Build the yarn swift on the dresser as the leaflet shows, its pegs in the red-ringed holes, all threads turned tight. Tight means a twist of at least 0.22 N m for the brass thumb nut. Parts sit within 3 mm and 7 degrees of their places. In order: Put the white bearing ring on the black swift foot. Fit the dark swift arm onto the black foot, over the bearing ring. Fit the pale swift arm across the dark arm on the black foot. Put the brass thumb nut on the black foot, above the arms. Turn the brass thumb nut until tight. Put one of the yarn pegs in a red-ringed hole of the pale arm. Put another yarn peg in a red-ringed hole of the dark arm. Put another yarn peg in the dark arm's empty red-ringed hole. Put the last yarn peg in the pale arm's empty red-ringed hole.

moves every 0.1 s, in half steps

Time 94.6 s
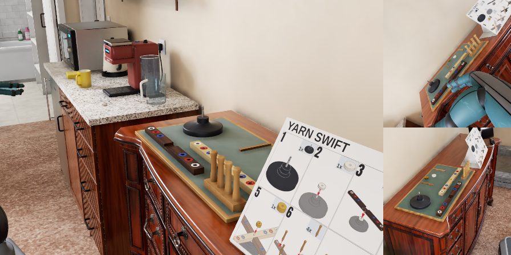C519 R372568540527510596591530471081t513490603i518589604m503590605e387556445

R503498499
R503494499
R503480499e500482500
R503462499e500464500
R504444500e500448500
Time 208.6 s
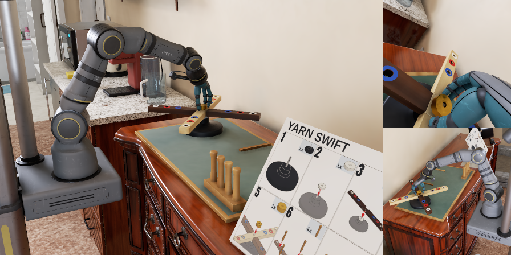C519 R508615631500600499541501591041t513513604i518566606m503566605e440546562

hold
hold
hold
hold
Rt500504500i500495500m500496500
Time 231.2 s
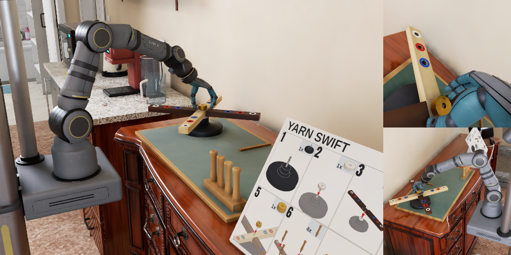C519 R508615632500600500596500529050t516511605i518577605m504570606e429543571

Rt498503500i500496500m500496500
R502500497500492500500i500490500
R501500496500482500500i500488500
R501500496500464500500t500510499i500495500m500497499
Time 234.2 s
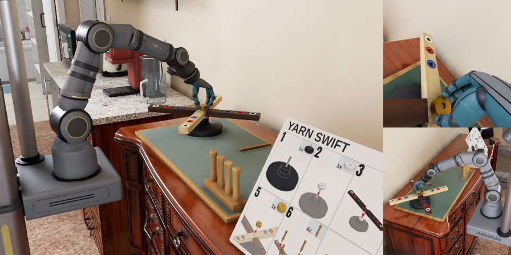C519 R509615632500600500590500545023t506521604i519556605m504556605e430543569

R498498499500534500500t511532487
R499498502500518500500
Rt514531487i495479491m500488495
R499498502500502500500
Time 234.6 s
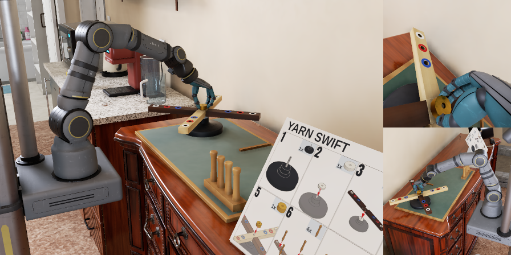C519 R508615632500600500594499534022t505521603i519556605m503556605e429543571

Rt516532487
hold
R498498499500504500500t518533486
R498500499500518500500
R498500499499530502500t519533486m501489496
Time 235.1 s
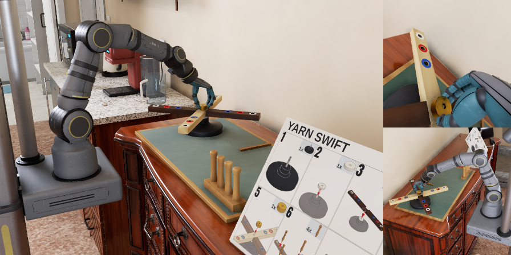C519 R508615632501600501594499533023t505521604i516556605m503556605e428543571

R498500499499528502500
Rt520533485
R498498499500508500500
Rt522533485
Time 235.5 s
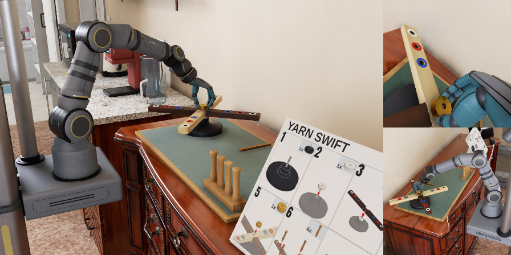C519 R509615632500600500597500522023t505521604i516556605m504556605e428544573

hold
Rt514526491i500483494m500491497
Rt506509499i500494499m500497499
Rt499500500i500501500m500501500
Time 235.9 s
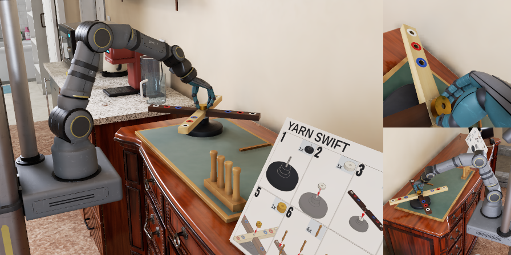C519 R509615632501600500598499522023t505521604i517557605m504556605e428544573

Rt500499500m500501500
Rt500498500i499502500m500502500
Rt501498500i499502500m500502500
Rt502494500i499505500m500505500
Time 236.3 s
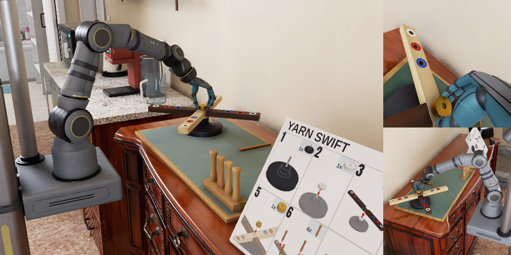C519 R508615632500600500598500521029t504518604i516560606m504559606e428544573

Rt505490500i500511499m500511499
R501500498t506492500i501511499
Rt506495501i502505500m500506500
Rm500501500
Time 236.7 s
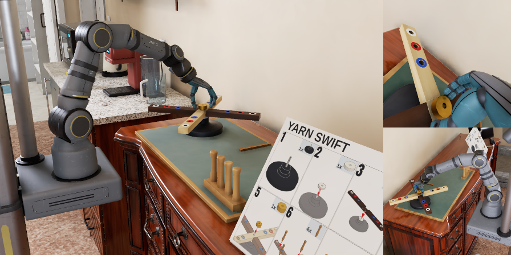C519 R508615632500600500598500521047t509510604i517570605m504569605e428544573

hold
Rt502501500
Rt501501500i500499500
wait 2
R501482498t500494500i500506500m500506500
R501464498t500493500i500507500m500507500
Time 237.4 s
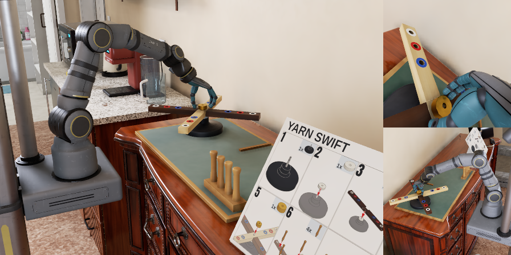C519 R508614632500600500598500521048t512509605i518569606m504570605e428544573

R501452498
R501454498
R501470498
hold
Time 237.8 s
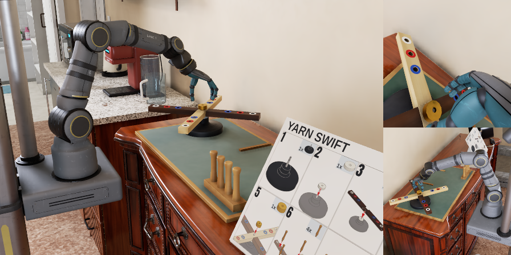C519 R508607632500600500598500521060t512503605i518575606m504576605e427543571

hold
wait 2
R503500492
R508500479498500503500
R515502459494498505500
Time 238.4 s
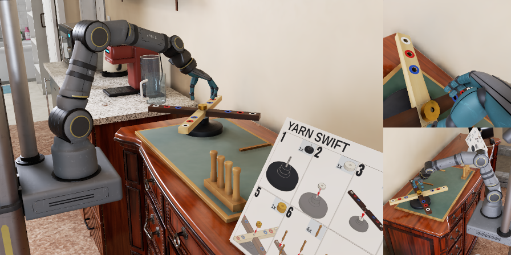C519 R508607631500600500598500521060t512503605i518575605m504576605e427543571

R525504436490496507500
R531506411487494510500
R533506388485492514500
R533506368485488517500
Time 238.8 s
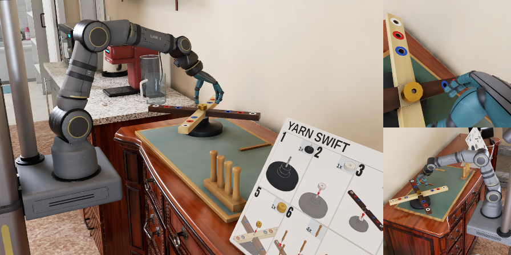C519 R512607620496600494597505523060t512503605i518575605m504576605e428542568

R532506352485486517500
R527502339488482516500e497494470
R522500332492478514500e494494471
R513494328496474512500
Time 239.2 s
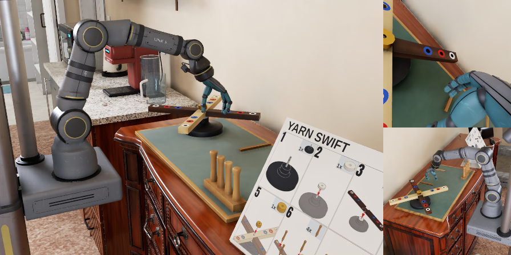C519 R517608591486598485593518532060t512503605i518575605m504576605e428541562

R507490326501472508500
R501486327504472501500
R495482332506470492500
R490478338505470484500
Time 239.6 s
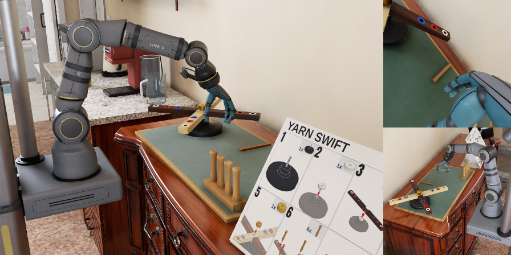C519 R518606562487598485587519547060t512503605i518575605m504576605e426540556

R487474346505472476500
R485472355501476471500
R483470365499478467500
R481468377495482466500
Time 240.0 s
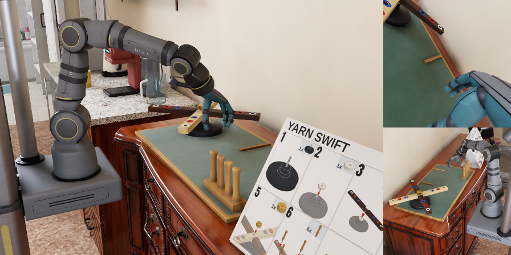C519 R516601537505599487580504559060t512503605i518575605m504576605e422539551

R481470391494486468500
R483474408491490471500
R485478427492492474500
R489484444491494481500
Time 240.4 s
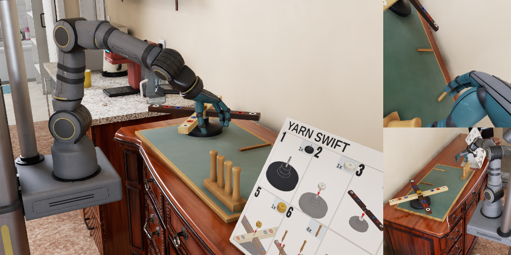C519 R513597520523596484576493565060t512503605i518575605m504576605e419539549

R492488467494496488500
R497494483
hold
hold
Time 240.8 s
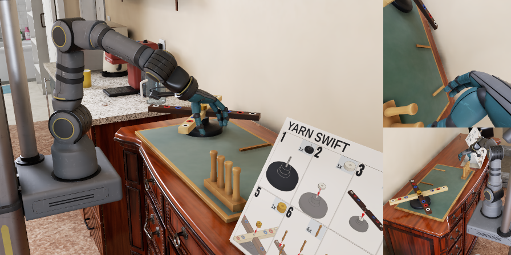C519 R512595516529594482574490567060t512503605i518575605m504576605e418539549

hold
hold
hold
R503500502
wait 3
R502500501
hold
hold
Ri500501500m500499500
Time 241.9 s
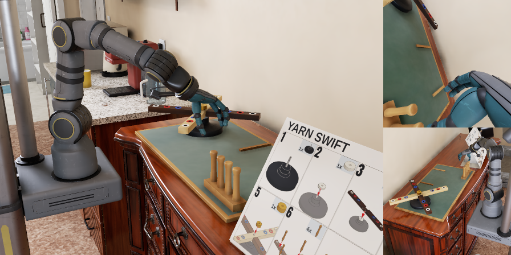C519 R512595516529594482574490566060t512503605i518576605m504576605e419539549

Rt500497500i498504500m500490499
Rt501492500i497509500m500474486
Rt501488499i496511499m501464467
Rt500489498i496509498m502472461
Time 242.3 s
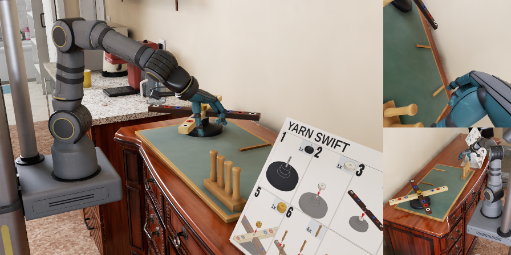C519 R512595516529594482574490566058t513494604i515586605m504544584e419539549

hold
Rt500497499i499502499m501496487
Rm500499495
hold
hold
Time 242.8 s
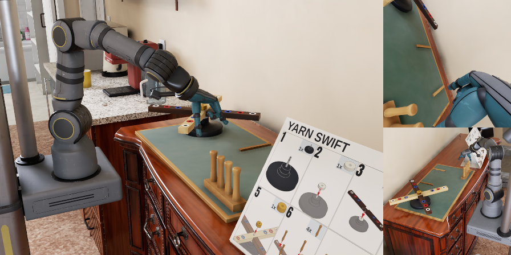C519 R512595516529594482574490566059t513490603i513587605m505537562e419539549

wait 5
R502520501t500510502i500495501
R502542501t500515502i500490501
R502570501500502500500t500516501i500488500
R503586500t500512500
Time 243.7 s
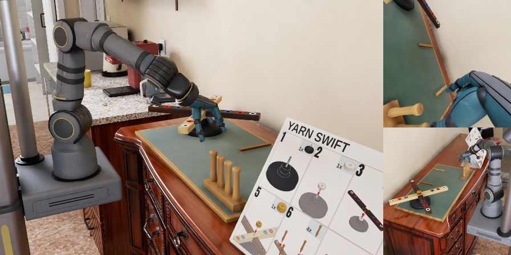C519 R512599516529594482574490566046t513499605i513579607m505537562e420539549

R503586500t500510500i500493499
R503574500i500494500
R502554501t500506500i500494500
R500538500t500503500i500495500
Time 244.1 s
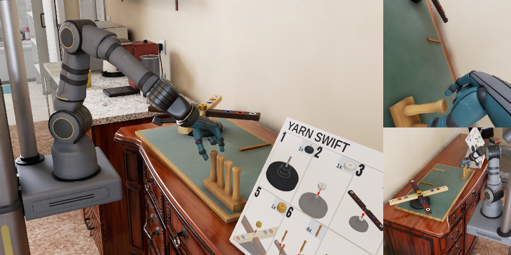C519 R513614516529594482575490566029t513511605i513569605m505537562e424540548

R500522500t500502500i500496500
Rt500506499i500492499m500500499
Rt500501500i500498500m500499500
Rt500509499i500491499m500500499
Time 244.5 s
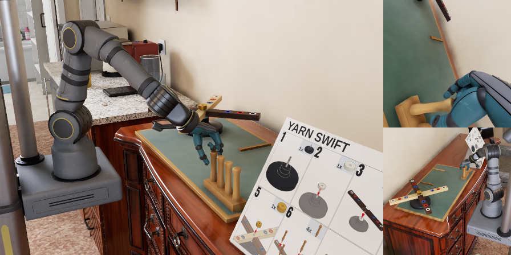C519 R512617516529594481575490566021t513516604i513562605m505537562e425540548

Rt500498500i500502500m500500501
Rt500501500i500499500
Rt500503500i500497500
Rt500504500i500497500
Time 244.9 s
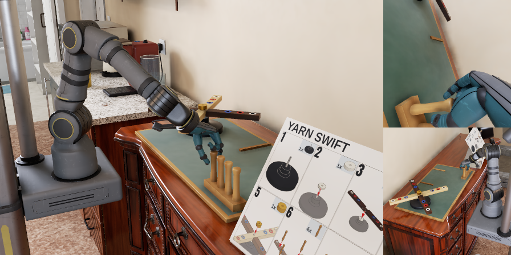C519 R512617516529594481575490566019t513517604i513561605m505537563e425540548

Rt500505500i500496500
Rt500504500i500497500
Rt500504500
Rt500504500i500497500
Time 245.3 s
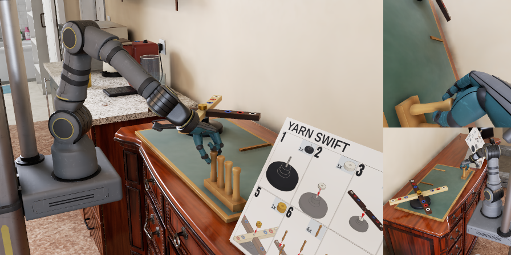C519 R512617516529594481575490566011t513523604i513557605m505536563e425540548

Rt499504500i499497500
Rt499504500i499497500
Rt500504500i500497500
Rt500504500i500496500
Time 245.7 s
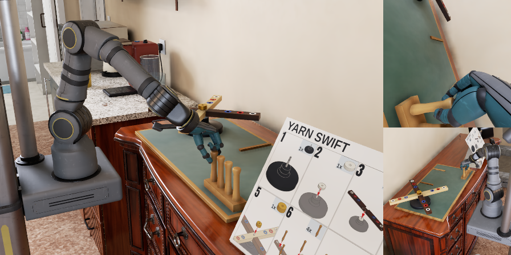C519 R512617516529594481575490566006t512526604i513554605m505536563e425540548

Rt500504500i500496500
Rt500501500i500499500
Rt501505498i501495498m500500498
R502496501t501508497i501493497m500500497
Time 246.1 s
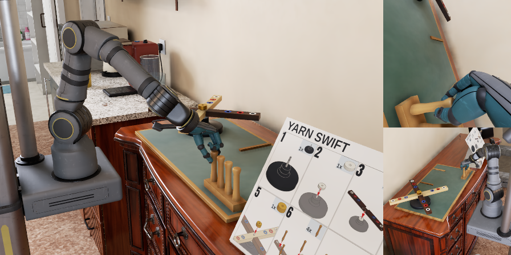C519 R512617516529594481575490566004t513528604i513552605m505537562e425540548

R502482501i501493498
R502460501t501509497i501493498m500500497
R502436501501496498500m500500497
R501420508500492500500t500508498
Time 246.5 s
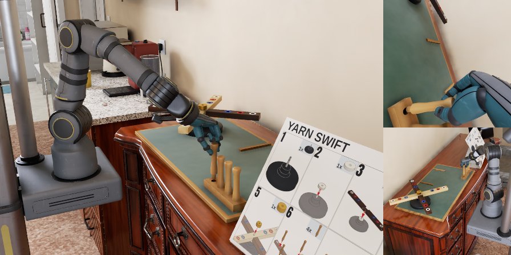C519 R513610516529594482574490567003t513529604i513552605m505537558e423540548

R503420540500488500500i501492498m500500497
R505432578500486500500
R506454614500484500500
R507474629500486500500t501508498m500500498
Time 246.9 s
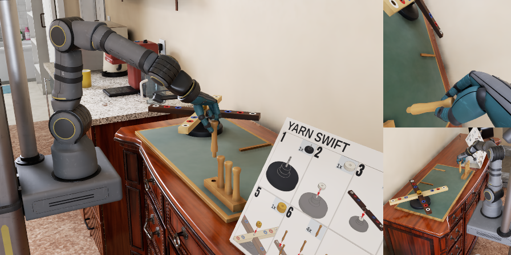C519 R513599529531594484568490572003t512529604i513552605m505537556e417539550

R506486636499486502500
R508490638500488500500
R508490638500486500500m500501498
R508492638500486500500
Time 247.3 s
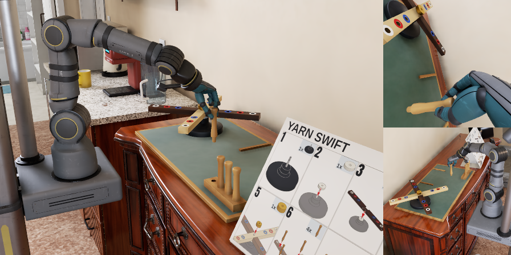C519 R514597553531594486563491577003t513529604i513552605m505537554e411538552

R508492638502486501500
R508492638502488501500
R506492636500488500500
R505492638500488500500
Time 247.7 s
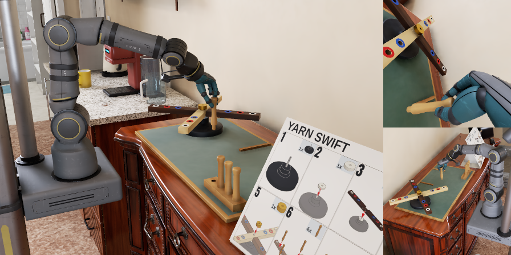C519 R515596576532594488557491582003t513529604i513552605m505538553e411538553

R505492638500486500500
R508490638500486500500
R508490638500486500500
R508490638500488500500
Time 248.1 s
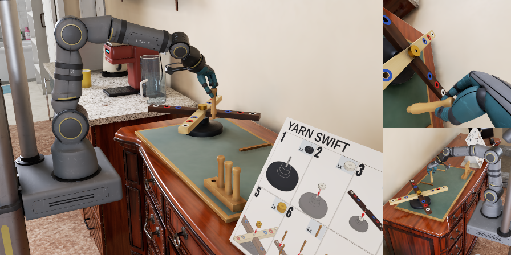C519 R516594600532594490550492586003t513529604i513552605m505538553e416538556

R508490638501488498500
R506492636501488498500
R507492635501486498500
R506492636502486501500
